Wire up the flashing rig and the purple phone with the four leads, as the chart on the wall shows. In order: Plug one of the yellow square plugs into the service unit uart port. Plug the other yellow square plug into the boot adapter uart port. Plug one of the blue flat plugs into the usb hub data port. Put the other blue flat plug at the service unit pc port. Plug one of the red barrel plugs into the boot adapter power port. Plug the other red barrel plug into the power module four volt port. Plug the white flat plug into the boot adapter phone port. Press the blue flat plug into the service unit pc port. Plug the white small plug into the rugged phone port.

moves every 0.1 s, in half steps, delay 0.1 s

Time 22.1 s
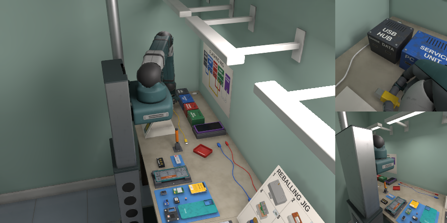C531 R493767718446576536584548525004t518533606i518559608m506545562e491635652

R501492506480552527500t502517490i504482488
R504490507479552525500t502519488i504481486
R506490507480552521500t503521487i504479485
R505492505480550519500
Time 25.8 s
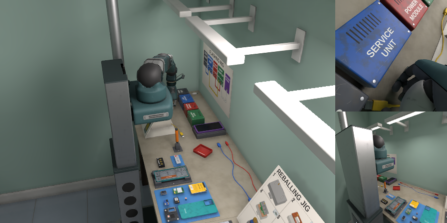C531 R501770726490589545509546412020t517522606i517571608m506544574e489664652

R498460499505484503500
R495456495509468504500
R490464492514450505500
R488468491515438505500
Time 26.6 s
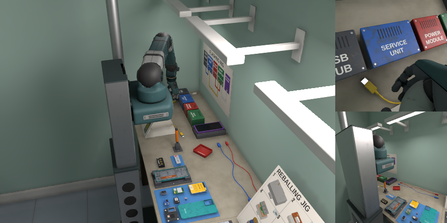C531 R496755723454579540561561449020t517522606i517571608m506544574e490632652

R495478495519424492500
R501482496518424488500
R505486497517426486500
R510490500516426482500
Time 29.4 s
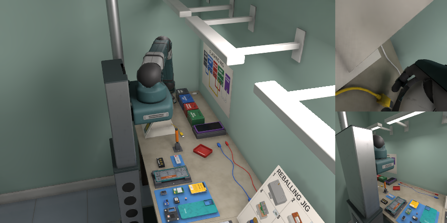C531 R503771728538592513466500594020t517522606i517571608m506544574e490645653

R500520500
R500510500500500500500
hold
hold
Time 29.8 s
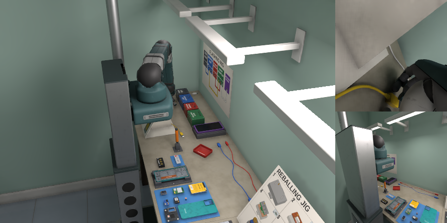C531 R503774729538591514466500594020t517522606i517571607m506544574e490647653

R500504500
hold
R500504498i499500501
hold
Ri499501501
hold
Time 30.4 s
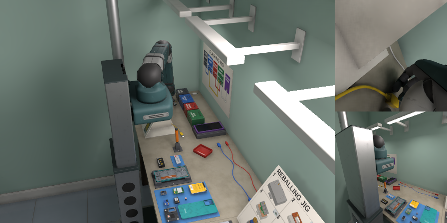C531 R503774729538591514466499594020t516522606i517571607m506544574e490647653

Rt501505500i500496501
hold
Ri501495500
Ri501495500
Rt500502500i500495500
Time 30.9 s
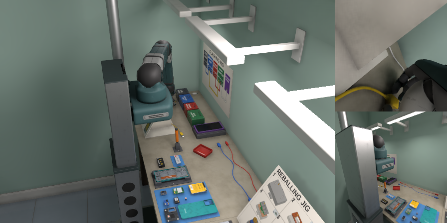C531 R502774729538591514466499594013t517527606i518566607m506544574e490647653

Ri500496501
Rt500502500i500496501
Rt501503500i501496501
Rt501503500i501495500
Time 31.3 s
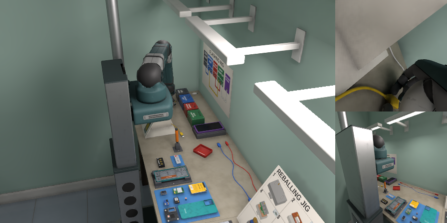C531 R502774729538591514466499594008t517530606i518562608m506544574e490647653

Rt500503500i500495500
Ri499500500
Rt501506497i501494497m500500499
Rt502515492i503486492m500500497
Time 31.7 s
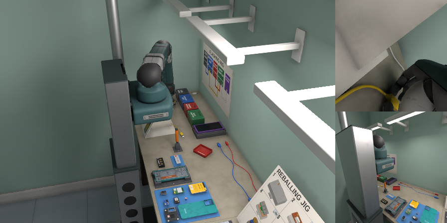C531 R502774729538591514466500594004t518533605i518560607m506544573e490647653

Rt503520488i505480487
Ri504481488m500500497
Rt502520489i504479487m500500497
Rt501520488m500500497
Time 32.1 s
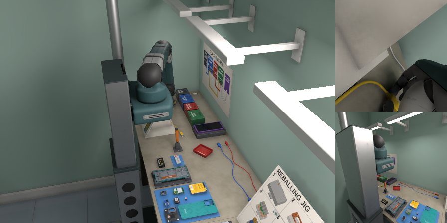C531 R502774729538591514466500594003t519534606i518560607m506544569e490647653

Rm500500497
Ri505479486m500500497
hold
Rm500500497
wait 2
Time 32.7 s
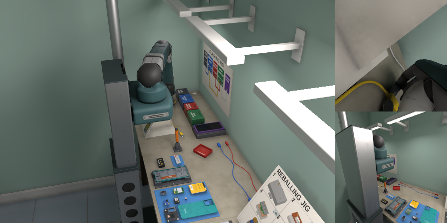C531 R502774729538591514466500594003t519534606i518560608m506544564e490647653

Rm500501498
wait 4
R503502497
R505482495
R505460488500502500500
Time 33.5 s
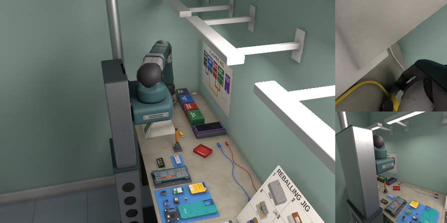C531 R503773728538591514466500594003t519534606i518560608m506545563e490645653

R508452471500506502500t500516490i504481487m500501499
R510458456501508504500t499512493i503485491m500501498
R513466452501508504500t499510494i503487492m500501499
R514476454499508504500t499513493i502485490
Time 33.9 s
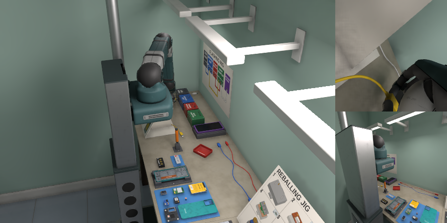C531 R504763720537592513470498595004t518534606i520559608m506546561e491633652

R513494460499508504500t500515492i501484489m500500501
R513510468500506502500t500514492
R509522479t500510494i499488492
R506524490t501508496i501490494
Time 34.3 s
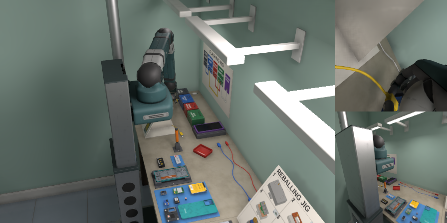C531 R506764713535593512474497597004t517534606i519559608m506546562e493632652

R503514497
hold
hold
hold
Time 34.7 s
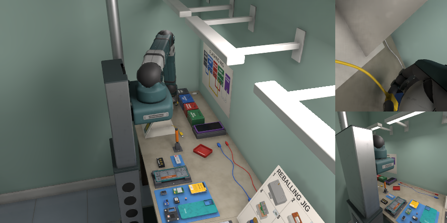C531 R507767713536593512475498597004t518534606i521559608m506546562e493634652

R502500501509504502500
R505502503515508503500
R509502502511506502500
R509500502
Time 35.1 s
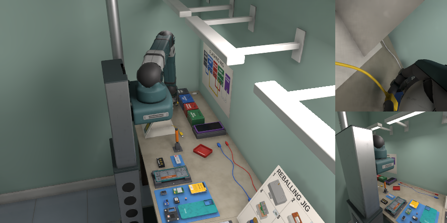C531 R508767713535592517478491597004t518534606i521559608m506546562e494635652

R509500502
R509500502502502500500
R509500502
R509500502t501509496i500489493
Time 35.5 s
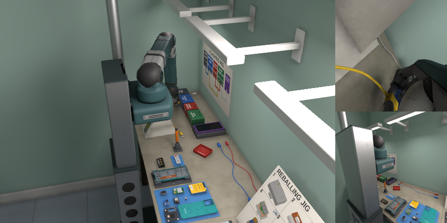C531 R509767714535592517479490597004t518534606i521559608m506546562e495636652

R511502504500502500500t501512494i500487491
R511502504t501514493i501485490
R511500504t501516491i501483488
R511500504500502500500t501518490i501481487
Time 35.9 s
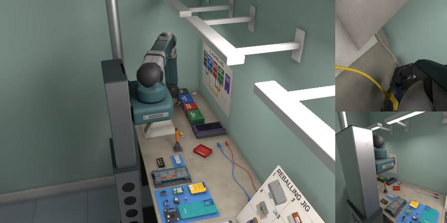C531 R511767714536592517480490597004t519533606i519559608m506546562e496636652

R515502505t501520488i504479485
R517502504
R515502503500502500500t500521487i503480486
hold
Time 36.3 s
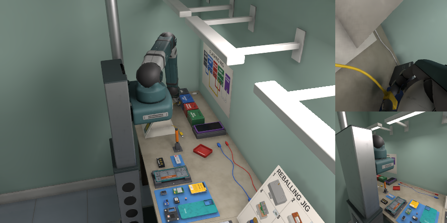C531 R512767715536592517480490598004t520534606i519559608m506546562e497636651

hold
R500500500
R498500499500500502500
R498500499
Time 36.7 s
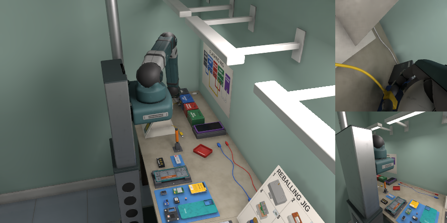C531 R513767715536592517481490598004t520534606i519559608m506546562e497636651

hold
hold
R498500500t500511494i501489494
Rt501500500i500499500
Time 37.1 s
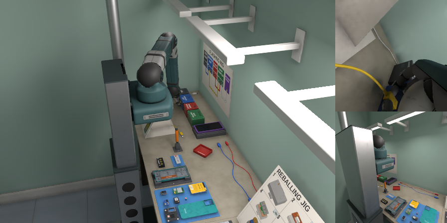C531 R512767715535592517481490598004t519534606i518559608m506546562e497636651

Rt500498500i500502500
R500494498t500495501i500504500
R501476496t498489500i499511500m500499503
R505458488502504501500t498489500i499511499m500498507
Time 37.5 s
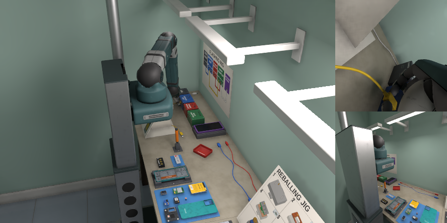C531 R512765714535592517481490598012t519528607i518564608m506545563e496634651

R515442466511516512500t498494500i499507500m500498507
R521436442520530522500t499499500i499502500m500499507
R528444417525540529500m500500505
R536460399524544533500m500500504
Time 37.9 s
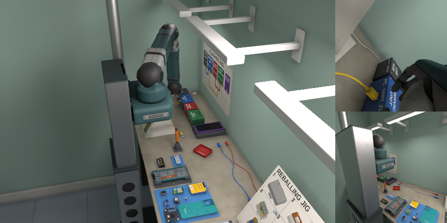C531 R515752703526594523503476597020t517522607i517571608m506543572e500622647

R538476390522544534500
R539488388520544532500
R539498386518544531500
R538502384515544529500
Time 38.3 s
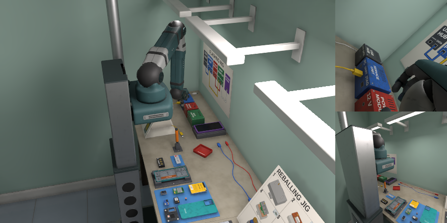C531 R523748676510594532545467583020t517523607i517571608m506543574e511620643

R538502384517546527500
R536504383517546527500
R526512383510544526500
R512520386504540526500
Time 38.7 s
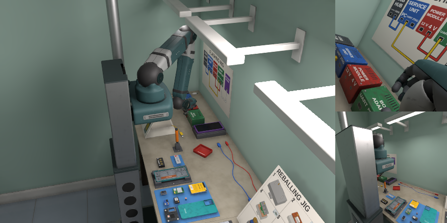C531 R528749655504592539573470562020t517523607i517571608m506543574e524626637

R489532402491526525500
R469542421478512522500
R460542442474500519500
R459538456473492515500
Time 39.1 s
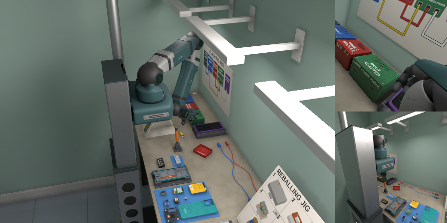C531 R521758636491596526582493556020t517523607i517571608m506543574e529632635

R466530467476490512500
R472524476480492511500
R485512487
hold
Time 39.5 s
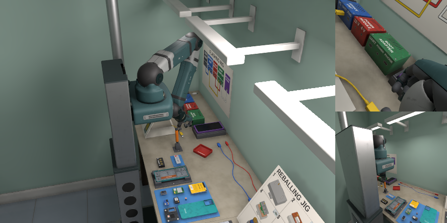C531 R516763631485598514580504560020t517523607i517571608m506543574e528633636

R500500498
hold
R499502502500498500500
R488516511503492497500
R478532520505486495500
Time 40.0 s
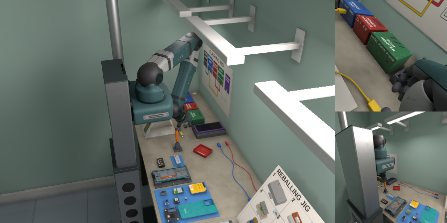C531 R514765632485598515577502563020t517523607i517571608m506543574e527635637

R483540516503490497500
R493540506
R498536500502500500500
R500530500
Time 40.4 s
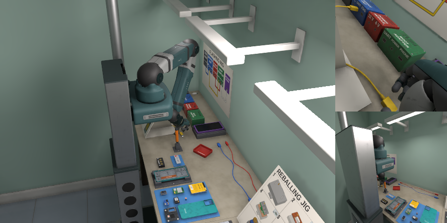C531 R513773634486598516576500566020t517523607i517571608m506543574e524645640

R500516500
hold
hold
Rt500505500i501495500
hold
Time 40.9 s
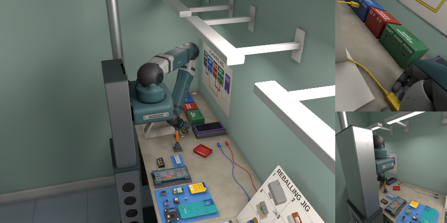C531 R513775634486598516576500565019t517523607i517570608m506543574e524647640

Ri500495500
Rt500502500i500495500
Rt500502500i500495500
Ri501495500
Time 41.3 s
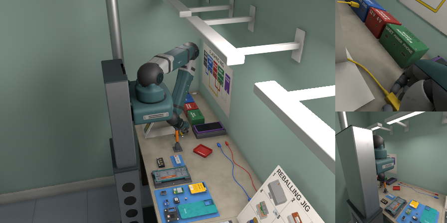C531 R513775634486598516576500565010t517528607i518563608m506543574e524647640

Rt501503500i501495500
Rt501504500i501495500
Rt500504500i500494500
Rt500500499i500498499
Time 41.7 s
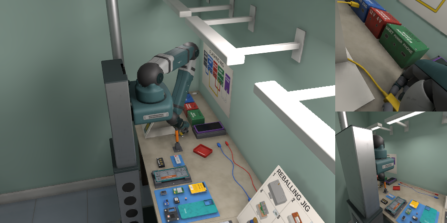C531 R513774634486598516576500565006t518531607i518559609m506543574e524647640

Rt500502498i501497497m500500498
Rt500503498i501497497m500500497
R500502500t501505498i501495498m500500497
Rm500500497
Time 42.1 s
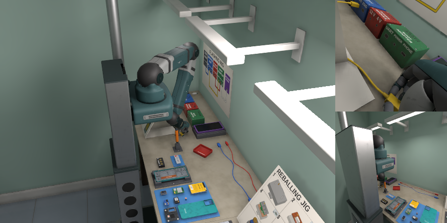C531 R513775634486598516576500565004t518532606i519558608m506543571e524647640

R500502500m500500497
Rm500500497
Rm500500497
hold
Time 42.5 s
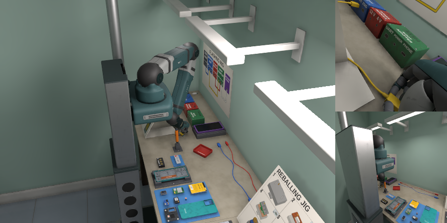C531 R513775634486598516576500565004t518533606i519559608m506543567e524647640

R499502502494486493500m500500497
R497498505483464481500
R495498505478450474500
R495498505479444470500m500501498
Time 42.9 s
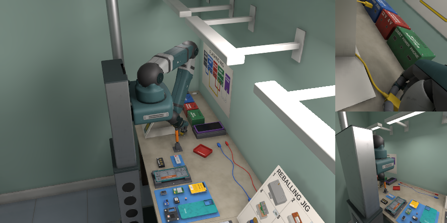C531 R513775634496600504559499581004t518533606i519559608m506543565e522644641

R495498505482442467500
R493500506485442464500
R493500506489444463500
R493500506493448463500
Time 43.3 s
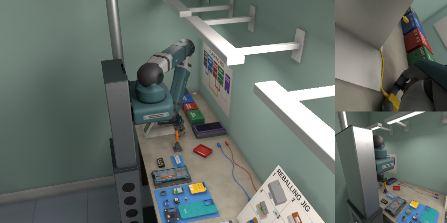C531 R513774635523597496519499598004t519533606i519559608m506544563e518644644

R495502503497452462500
R494502501500456463500
R496502501503462462500
R498502500507466461500
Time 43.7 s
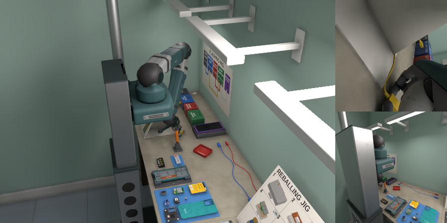C531 R513774636550586508485500599004t519533606i519559608m506544563e514650646

R498502499505474470500
hold
R500502498501498498500
Rt499502499i501494497
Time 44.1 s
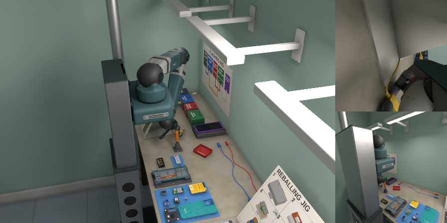C531 R513773637560579516474500597004t519533606i519559608m506544563e512656646

hold
hold
Rt499501499i500497499
Rt501500500i500500501
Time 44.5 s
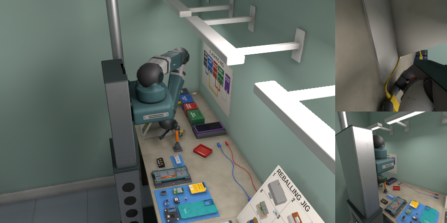C531 R513773637560579516474500597004t518533606i518559608m506544563e512656646

Rt500498500i500502500
Rt500495501i500504500
Rt499489499i499512499m500499503
Rt498489499i498514499m500500506
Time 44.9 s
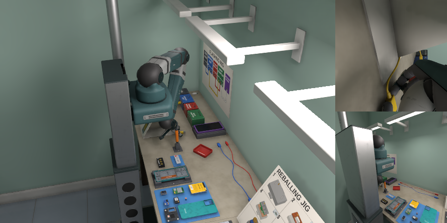C531 R513773637559579516474500597011t518528607i518563608m506544564e512656646

Rt498489500i498513499m500499507
Rt499498500i499505499m500500506
R500498500t500502500i500499500m500500505
Ri500496500
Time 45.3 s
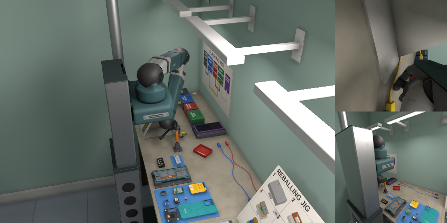C531 R513773637559579516474500597023t516521606i517573607m506544572e512656646

R500498500i500497501m500500502
Rm500500501
R500488500m500500501
R502472500499502502500
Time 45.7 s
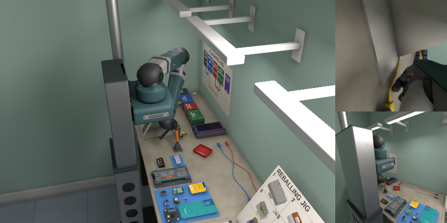C531 R513771637559579516474500597020t517522606i517571608m506544574e512655646

R504466499498510511500
R508472500497522523500
R513482501494528528500
R513490501492530529500
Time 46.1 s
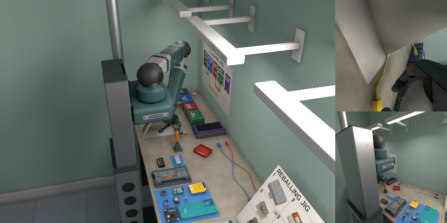C531 R514767636547588504491500600020t517522606i517571608m506544574e515643645

R510494500494530528500
R510494500495528524500
R510494500495526522500
R508496500495524522500
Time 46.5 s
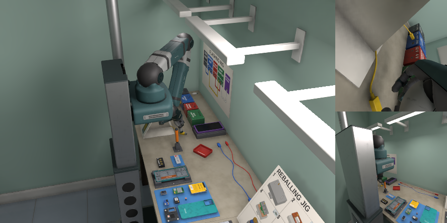C531 R515766636529595493511504599020t517522606i517571608m506544574e518634643

R506496501495518515500
R504498501497510507500
hold
R500500500500500500500
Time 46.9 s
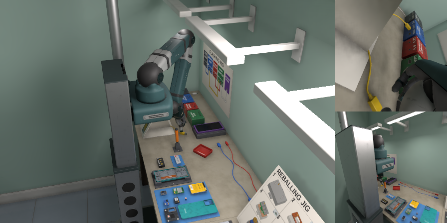C531 R516765636523597490518506598020t517522606i517571608m506544574e519630642

hold
R500502498501494496500
R499508496502488489500
R499512496503484485500
R500512498504482483500
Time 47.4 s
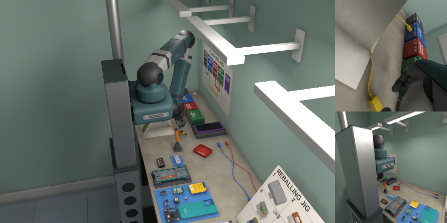C531 R516767636531595493510504599020t517522606i517571608m506544574e519634642

R499512496504482481500
R499514496504482481500
R499516496504482481500
R499520496504484483500
